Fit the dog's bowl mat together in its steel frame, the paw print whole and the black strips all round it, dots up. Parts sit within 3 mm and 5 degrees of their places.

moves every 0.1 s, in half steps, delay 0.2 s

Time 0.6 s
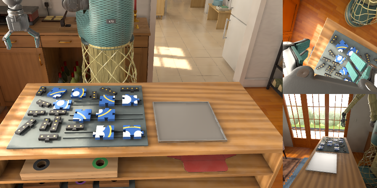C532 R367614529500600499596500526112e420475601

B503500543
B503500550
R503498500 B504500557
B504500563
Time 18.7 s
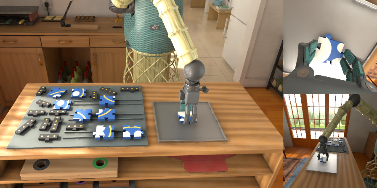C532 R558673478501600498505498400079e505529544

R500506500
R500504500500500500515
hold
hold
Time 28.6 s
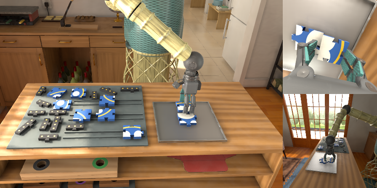C532 R559670496500600499496501600082e466545531

R497500500498498499500
R494502500
R496502499
hold
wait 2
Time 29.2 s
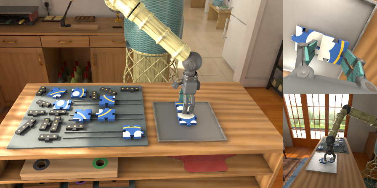C532 R558670496501600499495501600082e465545531

hold
R500500500
R502502501498502499500
R502506501
R500508500
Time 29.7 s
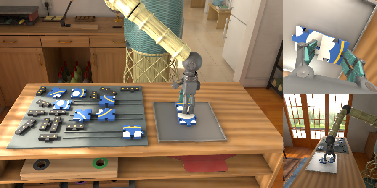C532 R559671496501600499495501600082e465545531

R500508500
R500506500
hold
R502506501
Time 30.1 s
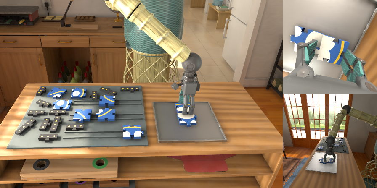C532 R559672496502600498496502600082e465545531

hold
R500504500503500500500
hold
hold
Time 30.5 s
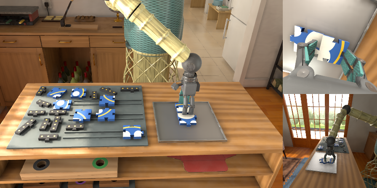C532 R559672496501600498496502600083e466546531

R500502500
R500498500500500500504
R500492500
R500488503
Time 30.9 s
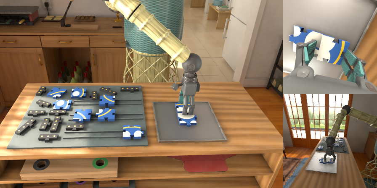C532 R559672496501600498496502600084e466546531

hold
hold
R500504500500500500504
R500506500
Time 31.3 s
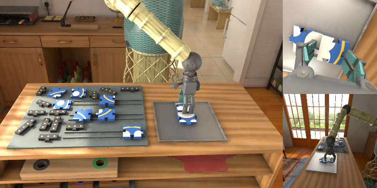C532 R559671497502600498496502600085e465545531

R500506500
R500504500
R500504500
hold
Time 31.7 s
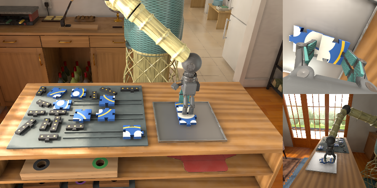C532 R559672497502600499496501600085e466545531

R500502500
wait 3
R500500500502500501510
R500500500502500501507
hold
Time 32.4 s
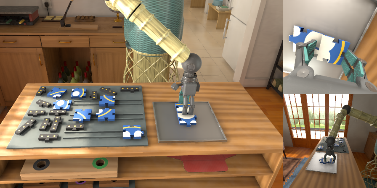C532 R559672497501600498496502600085e466545531

hold
R500496500
R500486500e489498501
R501474498
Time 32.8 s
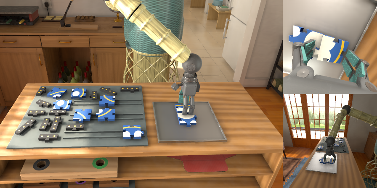C532 R559673497501600499496501600092e466545531

R505478491
R507486485
R506496487
hold
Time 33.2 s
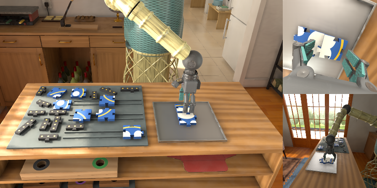C532 R559668495501600499496501600092e465544531

hold
R500498503500500500460
R502500501500500500460
R500500500500500500460
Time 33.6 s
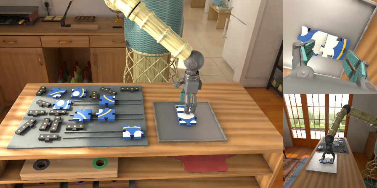C532 R559668494501600499496501600092e465545531

R500500500500500500460
R500500500500500500477
hold
hold
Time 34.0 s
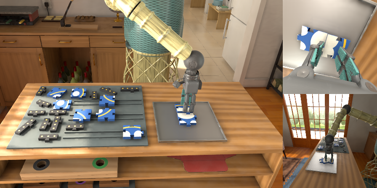C532 R560668494501600499496501600029e465545531

R501502496
R504506493
R502510494
R501514498
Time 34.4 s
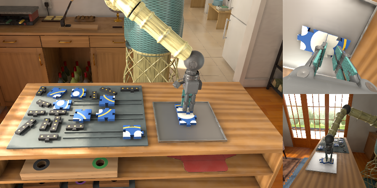C532 R560668493501600499496501600028e466545531

R500518500
R500520500
R500518500
R499514502
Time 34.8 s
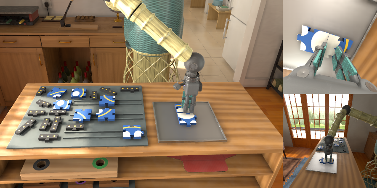C532 R560671493501600498496502600028e467547531

hold
hold
R499506502
R499500502500500500540
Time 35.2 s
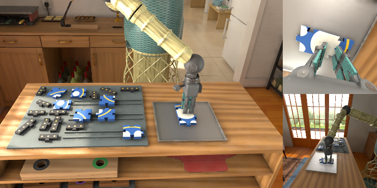C532 R560671493501600499496501600028e467547531

R499490502500500500540e492498501
R499480502500500500540
R498468499500500500536
R494462495
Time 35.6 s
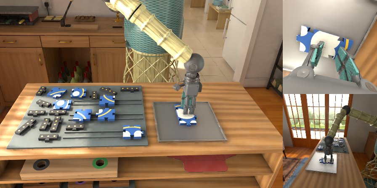C532 R560669493501600499496501600068e466546531

R479464488
R463470476e462492505
R443480465e449500504
R428488455e444504505
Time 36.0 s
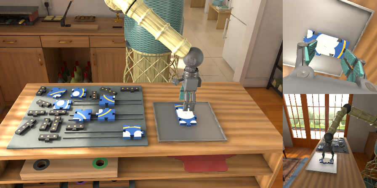C532 R555662490501600499496501600082e461542532

R421494448e441508505
R416498447e441512505
R416502447e444514505
R416502447e448514506
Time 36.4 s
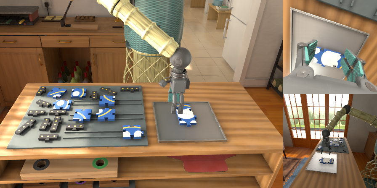C532 R538660479501600499496501600082e448544533

R418500449e452512507
R418500449e455514506
R422498450500498500500e458516506
R428500452e464516506
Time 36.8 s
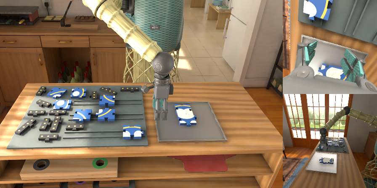C532 R519660467501600499496501600082e436547535

R434504457e471516504
R440506462e473516504
R449512467e480518502
R455514472e484518500
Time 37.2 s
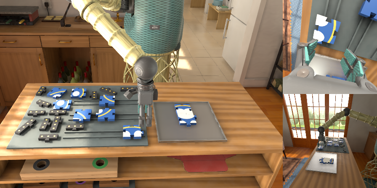C532 R504661458501600499495501600082e429551536

R466516479e490514499
R476518485499500502500e494514498
R485514490e498514496
R491510492
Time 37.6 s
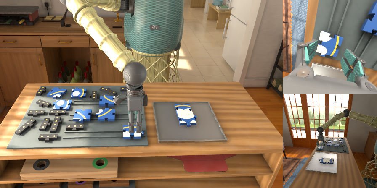C532 R496665453501600499495501600082e426555536

R495504496
R497502500
hold
hold
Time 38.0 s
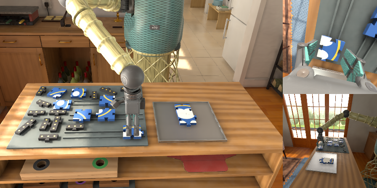C532 R495666452501600499495501600082e426556536

hold
R500504500
R499510502
R499516502
R502518501
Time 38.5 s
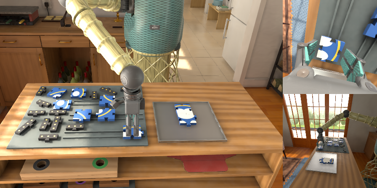C532 R494667452501600499495501600082e426556535

R502516501
R500512500
R500506500
hold
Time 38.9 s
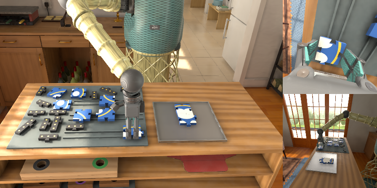C532 R494671452501600499495501600082e426558535

R502498501500500500486
hold
hold
hold
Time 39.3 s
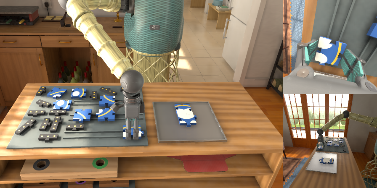C532 R495671452501600499495501600074e426558535

hold
R500502500500500500494
hold
hold
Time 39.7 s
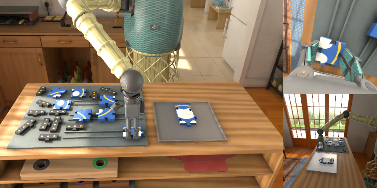C532 R495671452501600499495501600071e426558535

R500492500
R500482500
R502470501500502500500
R503464503500506500500e495484506
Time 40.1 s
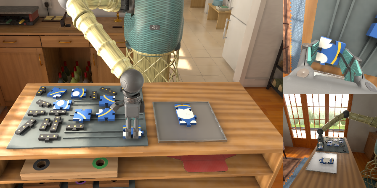C532 R494669452501600499495501600071e426557535

R507464501500518500500e498482506
R513470500500528500500
R521480503500534500500
R527488505500536500500
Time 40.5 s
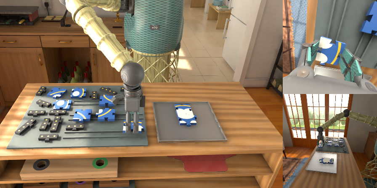C532 R496662452501600499508501600071e426553536

R530492505500536500500
R529496503500538500500e524492494
R527500505500538500500
R530500505500536500500
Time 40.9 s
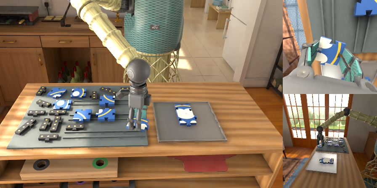C532 R502660453501600499536501593071e432549535

R530498505500536500500
R530498505500538500500
R529498503500538500500e527492496
R529498503500536500500e524494497
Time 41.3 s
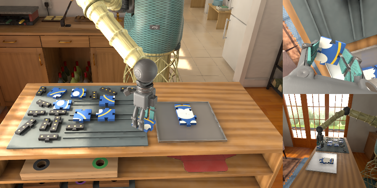C532 R509660454501600499561501579071e438546534

R530500505500536500500
R530498505500538500500
R529500506500538500500
R527500505500536500500
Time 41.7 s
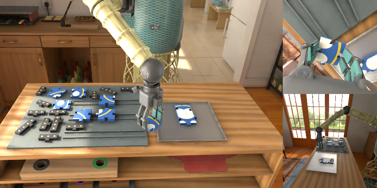C532 R515660455501600499581500559071e445544534

R529498503500536500500e528494498
R529498503500538500500
R529498503500536500500
R530498505500536500500
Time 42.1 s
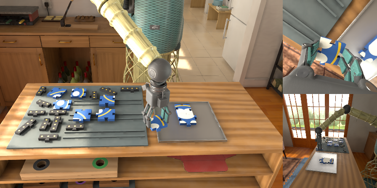C532 R521660456500600499594500533071e452542533

R530498505500538500500
R529500503500538500500
R527500505500536500500e526494501
R529500506500536500500
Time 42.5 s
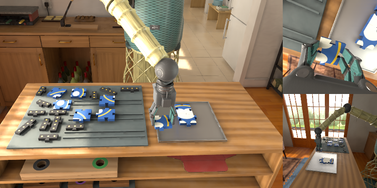C532 R528660456500600499600500505071e460540533

R529498503500536500500
R530498505500538500500
R530498505500538500500
R529498503500536500500
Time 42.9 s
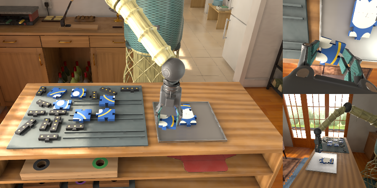C532 R534660457500600499597499476071e467538534

R527500502500536500500e530496502
R530500505500536500500e527498502
R529500506500538500500
R529498506498538499500
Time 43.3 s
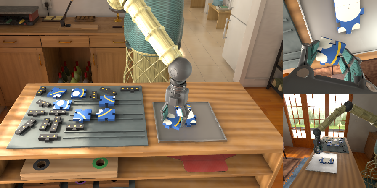C532 R541660458501600499587499450071e474537534

R530498505498538499500
R529498503500536500500
R529498503500536500500
R529498503500538500500
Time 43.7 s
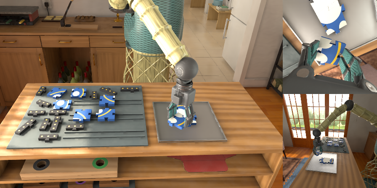C532 R547660459501600499569499427071e483535536

R527500505500538500500e533500504
R526500504500536500500e530500505
R521504503500536500500e530500505
R521508503500538500500e533502504
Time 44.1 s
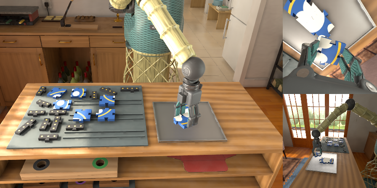C532 R553660460501600499545499411071e490534537

R520516504500536500500e531508503
R516524503500536500500
R512528502500532500500
R509526502500524500500
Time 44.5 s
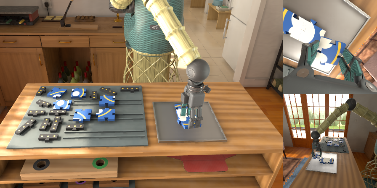C532 R557664460501600499518499402071e497536538

R506520502500514500500
R503514500498508499500
R501508498
hold
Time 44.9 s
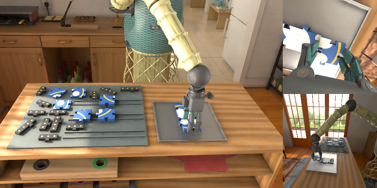C532 R559669461501600499505499400071e501539538

R502500501
hold
hold
hold
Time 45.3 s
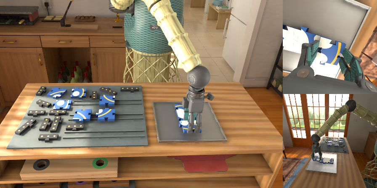C532 R559669461501600499505499400071e501539538

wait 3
R499498502500500503500
R497498503
R497498503
R499500502
hold
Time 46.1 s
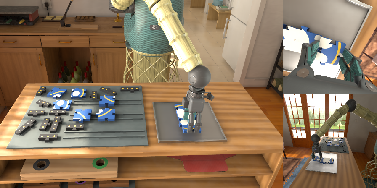C532 R559669461500600499505499400071e502538538

hold
hold
R500500500
R500502500
R500506500500498500500
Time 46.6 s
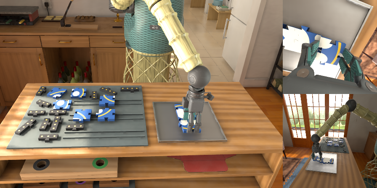C532 R559669461500600499505499400071e502539538

R502508501
R502508501
R500506500
R500504500
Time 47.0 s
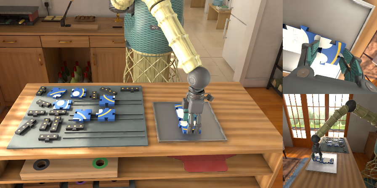C532 R559671461500600499506499400071e502540538

hold
hold
R500500500
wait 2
R499498502
R499496502500502500500
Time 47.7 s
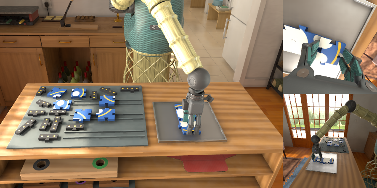C532 R559672461500600499506499400071e502540537

R497496500
R497498500500502500511
R497500500
hold
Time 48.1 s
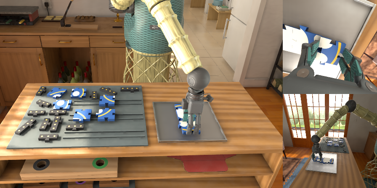C532 R558671461500600499504499400071e502540538

hold
R502498501
R502490501
R500484503
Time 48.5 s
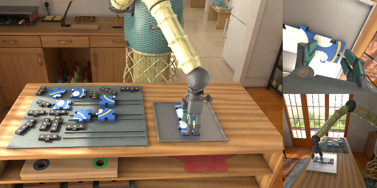C532 R558671461500600499504499400082e502540538

R500486513
R501492524e492480506
R500496518500498500500
R499498507
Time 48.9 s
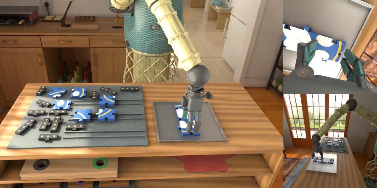C532 R558669464500600499504499400082e501536539

hold
R500500500500500500460
R500500500500500500460
R500500500500500500460
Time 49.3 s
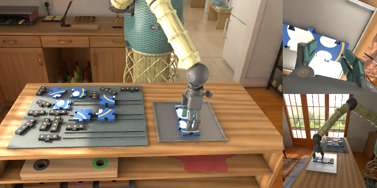C532 R558669465500600499505499400080e501535539

R500500500500500500466
hold
hold
hold
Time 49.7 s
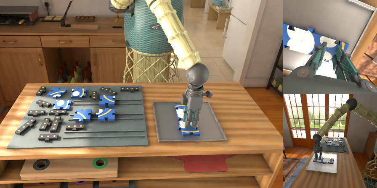C532 R558669465500600499505499400028e501535539

R499502504
R499506510
R501508508
R500508503
R500510500
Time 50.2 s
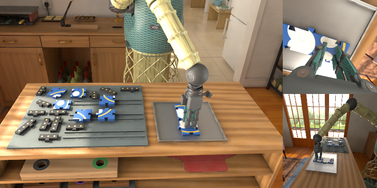C532 R558670466500600499505499400028e501535539

R500512500
R502512501
R502510501
hold
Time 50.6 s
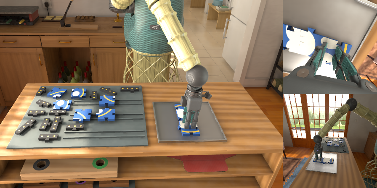C532 R558671466501600499505499400028e501536539

hold
R502504501
R502498501500500500540
R502490501500500500540
R499478502500500500540
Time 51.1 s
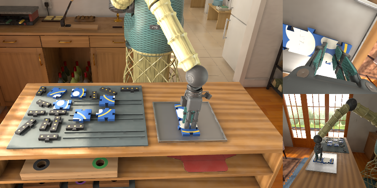C532 R558671466501600499505499400028e501536539

R496468502500498500540
R492462501500494500528
R476464503500484500500
R457470508500472500500e449474501
